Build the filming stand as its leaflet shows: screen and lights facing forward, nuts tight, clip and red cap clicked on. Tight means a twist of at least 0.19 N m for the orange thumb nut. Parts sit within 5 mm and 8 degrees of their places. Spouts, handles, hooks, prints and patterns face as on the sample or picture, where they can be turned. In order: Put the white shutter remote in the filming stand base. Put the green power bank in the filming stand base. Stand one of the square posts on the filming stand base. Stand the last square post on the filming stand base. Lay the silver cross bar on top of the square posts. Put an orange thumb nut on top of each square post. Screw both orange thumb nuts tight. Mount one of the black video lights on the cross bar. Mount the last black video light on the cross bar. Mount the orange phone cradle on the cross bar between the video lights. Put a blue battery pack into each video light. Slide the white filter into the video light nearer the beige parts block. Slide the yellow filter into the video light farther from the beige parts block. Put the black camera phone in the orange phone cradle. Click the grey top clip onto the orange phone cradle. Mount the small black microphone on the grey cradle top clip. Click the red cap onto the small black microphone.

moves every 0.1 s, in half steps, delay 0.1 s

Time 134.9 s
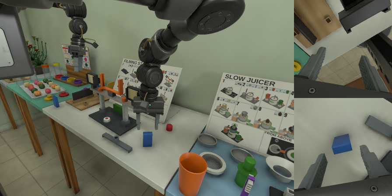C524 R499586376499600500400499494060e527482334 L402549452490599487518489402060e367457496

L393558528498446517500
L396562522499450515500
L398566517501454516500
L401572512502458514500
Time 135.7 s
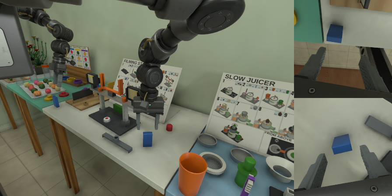C524 R499586376499600500400499494060e527482334 L364575460481596478573498431060e330477497

L480550499e486536493
L494530499e495524496
L500514500e499514497
hold
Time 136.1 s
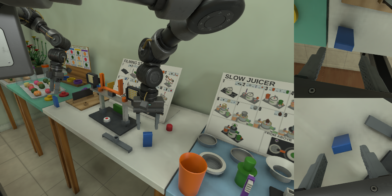C524 R499586376499600500400499494060e527482334 L358585460481596477576500435060e326484495

hold
hold
R500516500501498498500 L500516500
R503534499501496498500e498518504 L500532500
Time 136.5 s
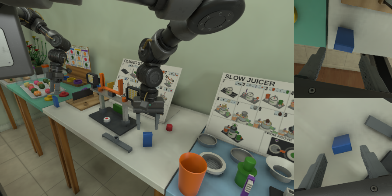C524 R499586376499600500400499494060e527482334 L358586460481596477576500435060e326484495

R501546498 L500542500501500503500
R502544501500498500500 L502542501
R500538500 L502536501500500500500
R501528498 L500528500
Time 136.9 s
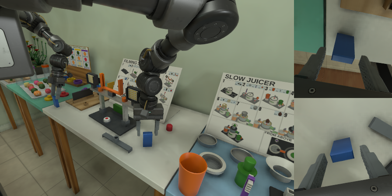C524 R499594376500600500400500492060e526486335 L358594460480595478576501435060e329488495

R498516499 L498516499
hold
hold
R500500500500500500466 L500498500500500500466
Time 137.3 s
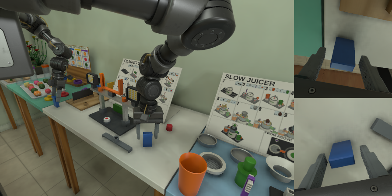C524 R499597376500600500400500492060e525490335 L358597460481596478576500435060e330490495

hold
hold
L501500498
hold
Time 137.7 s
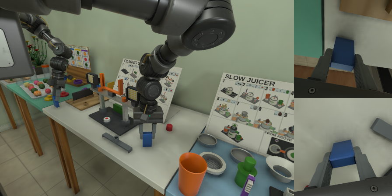C524 R499597376500600500400500492037e525490335 L358596460481596478576500435037e330490495

hold
L500500500
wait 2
R502478501500496500500 L503480499
R502454501500490500500 L511458501
R501426507502470501500 L530434503
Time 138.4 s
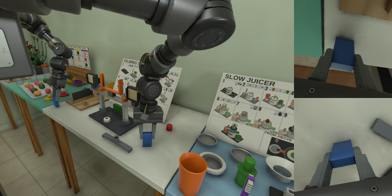C524 R499596376500600500400500491037e526489335 L359596460481596478576500435037e330490495

R500412509502450501500e506422501 L550420507
R504410515502432501500 L571416510499500502500e550456516
R505418518500426500500 L580418515e565454516
R505426522500422500500 L587422518e571452515
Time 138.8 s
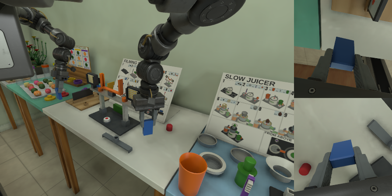C524 R499581377500600501407500463037e527476335 L367582461481596478576500435037e333483497

R505432522500424500500 L589428519499500502500e572456513
R506434523502424501500 L590430517497500501500e577444506
R506436523502424501500 L592430516497500501500e581440502
R506440523499422502500 L593432514e581432497
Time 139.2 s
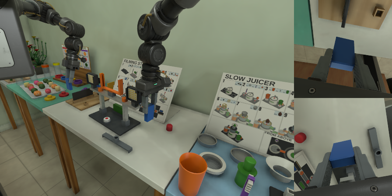C524 R501567382499600501437500422037e525463336 L384567464480595477576500435037e347474499

R506440523499422502500 L593434514499500502500e585434490
R506440523499422502500 L594434513499500502500e582440487
R506438523502422501500 L595434506e583444480
R505438522502424501500 L595434497497500501500e584438474
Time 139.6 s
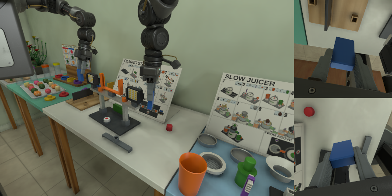C524 R502555386497600500485500401037e523453338 L402554467479595476576500435037e363461498

R502436523502424501500 L595436488e585440468
R497434525499424502500 L588440470
R485436531499422502500 L579452452
R461454539499424502500 L552482443
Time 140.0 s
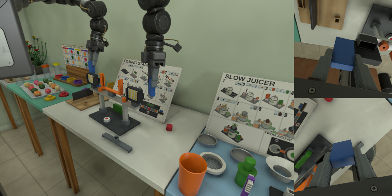C524 R502543391497600499536501407037e519442340 L420542465478594475576500435037e379450492

R439478548500430500500 L529510445
R435508546498450499500 L510528462
R447528541500472500500 L502528483
R467538526 L500520496
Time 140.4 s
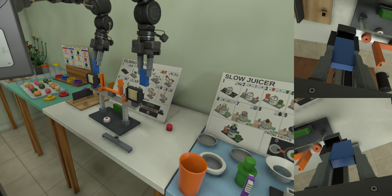C524 R493538399497600497573500432037e512437349 L428541455478594475576500435037e388451489

R486534511 L501508498499498502500
R496520500
R499508497500500500500
R498500499
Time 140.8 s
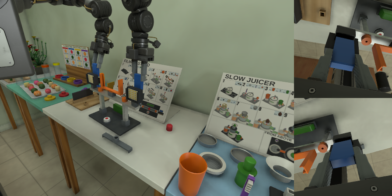C524 R489544403497600497576501435037e510442355 L428544454478594474577500436037e389453489

hold
L497500501
hold
hold
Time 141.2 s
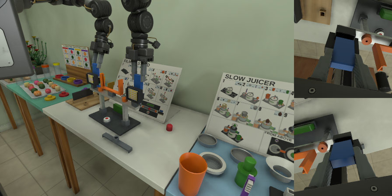C524 R489544403497600497576500435037e510442355 L428544454478594474577500436037e389453489

R503498499
hold
hold
R500500500
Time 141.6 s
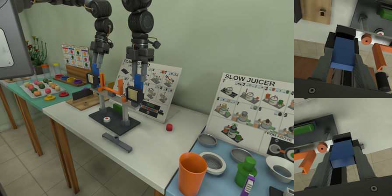C524 R489544402497600497576500435037e510442355 L428544454478594474577500436037e389453489

hold
hold
R499506497 L501504498500502500500
R498512499 L500512500
R498516499 L500516500
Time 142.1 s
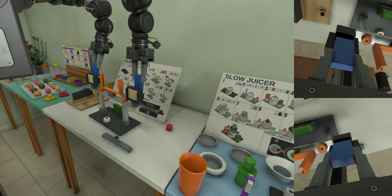C524 R489545402497600497576500435037e510443355 L428544454478594474577500436037e389453489

R500516500 L500516500
R500516500 L500516500
R500516500 L500516500
R500518500 L500518500
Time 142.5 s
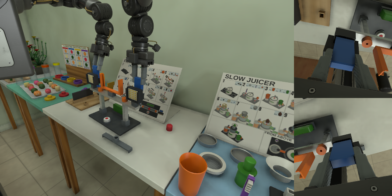C524 R489548402497600497576500435037e511445356 L428547454478594474576500435037e390455489

R500520500e498510508 L500520500
R500518500 L500518500
hold
hold
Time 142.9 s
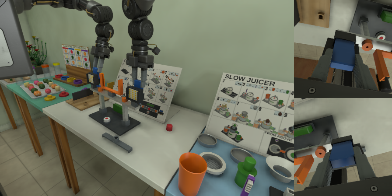C524 R489551403497600497576500435037e511447357 L428550454478594474576500435037e390457489

hold
L498504499
R498508499 L498508499
R498516499 L498516499
R500522500 L498524499
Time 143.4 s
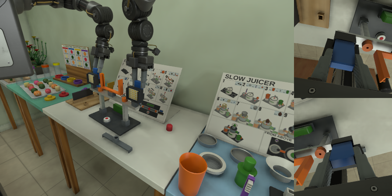C524 R489552403497600497576500435037e511447357 L428550455478594474576500435037e390457490

R500526500 L498528499
R500526500 L497528496
R498528499 L497528496
R498530499 L497530496
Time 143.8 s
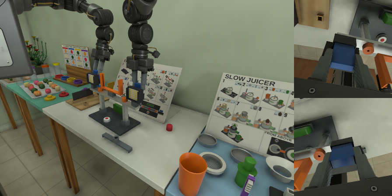C524 R489554403497600497576500435037e511449358 L428553454478594475576500435037e391459490

R500532500
R502526501 L498526499
R502518501 L500518500e500504500
R500510500 L500510500
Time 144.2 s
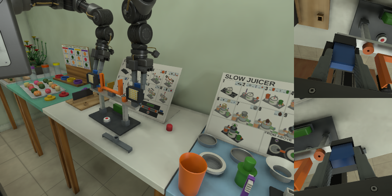C524 R489554403498600497576500435037e511449358 L428553454478594475576500435037e391460490

R500502500 L500502500
R500498500 L500498500
hold
hold
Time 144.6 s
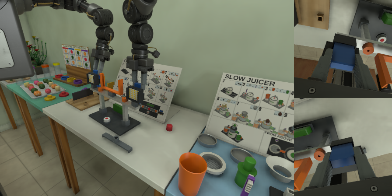C524 R489554403497600497576500435037e511449358 L428553455478594474576500435037e391459489

hold
hold
hold
R498498499
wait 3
R498500499500500500515 L500500500501500498515
hold
